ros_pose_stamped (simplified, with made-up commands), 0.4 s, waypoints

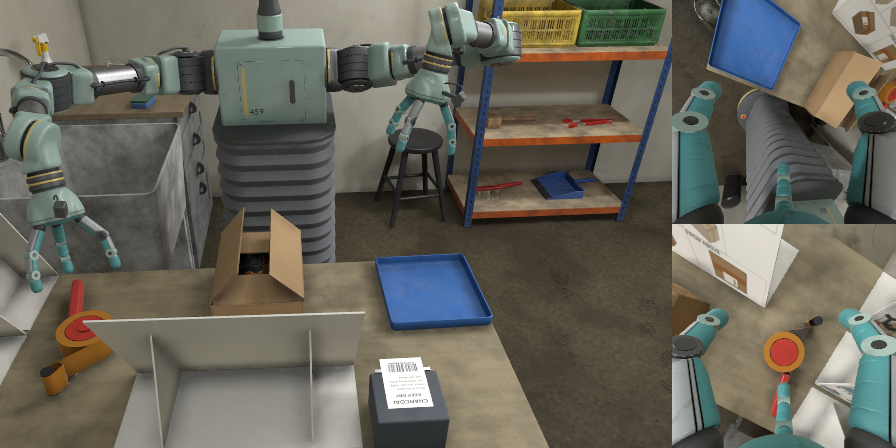R 674 -353 1068, 38 20 -91, 7 -98 -19, 133, tips 0 -75 146, 64 37 147, -64 37 147. L 419 302 1193, 16 -23 -96, 83 -49 26, 142, tips 0 82 146, 71 -41 146, -71 -41 146. Base. Camera 1549 66 1695, -85 5 -53, 6 100 0
right_pose: {position: {x: 0.6742, y: -0.3530, z: 1.0681}, orientation: {x: -0.976, y: -0.014, z: -0.194, w: 0.098}}
right_gripper: {position: 0.1328}
right_thumb: {thumb_x: 0.0000, thumb_y: -0.0747, thumb_z: 0.1465}
right_index: {index_x: 0.0644, index_y: 0.0369, index_z: 0.1470}
right_middle: {middle_x: -0.0643, middle_y: 0.0371, middle_z: 0.1469}
left_pose: {position: {x: 0.4185, y: 0.3017, z: 1.1931}, orientation: {x: 0.863, y: 0.485, z: 0.014, w: 0.142}}
left_gripper: {position: 0.1421}
left_thumb: {thumb_x: 0.0000, thumb_y: 0.0823, thumb_z: 0.1464}
left_index: {index_x: 0.0710, index_y: -0.0408, index_z: 0.1462}
left_middle: {middle_x: -0.0707, middle_y: -0.0413, middle_z: 0.1461}
base: {forward: 0.0000, left: 0.0000, turn_left: 0.000}

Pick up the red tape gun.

right_pose: {position: {x: 0.6662, y: -0.3399, z: 1.0775}, orientation: {x: -0.976, y: -0.016, z: -0.198, w: 0.093}}
right_gripper: {position: 0.1332}
right_thumb: {thumb_x: 0.0000, thumb_y: -0.0740, thumb_z: 0.1465}
right_index: {index_x: 0.0648, index_y: 0.0371, index_z: 0.1470}
right_middle: {middle_x: -0.0641, middle_y: 0.0375, middle_z: 0.1471}
left_pose: {position: {x: 0.4094, y: 0.3159, z: 1.1928}, orientation: {x: 0.862, y: 0.485, z: 0.014, w: 0.150}}
left_thumb: {thumb_x: 0.0000, thumb_y: 0.0815, thumb_z: 0.1463}
left_index: {index_x: 0.0715, index_y: -0.0407, index_z: 0.1460}
left_middle: {middle_x: -0.0706, middle_y: -0.0414, middle_z: 0.1462}
base: {forward: -0.0314, left: 0.0464, turn_left: -0.041}
